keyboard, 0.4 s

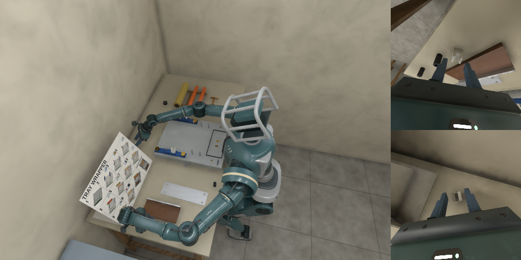R -446 1284 942, -61 77 -19, -28 1 96, 40. L -284 1284 412, 40 91 13, -30 0 95, 40. Base. Camera 1334, -4 78 62, 100 5 0

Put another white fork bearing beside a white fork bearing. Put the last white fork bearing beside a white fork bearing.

R> f20 x26 L> a1 f19 w1 x26
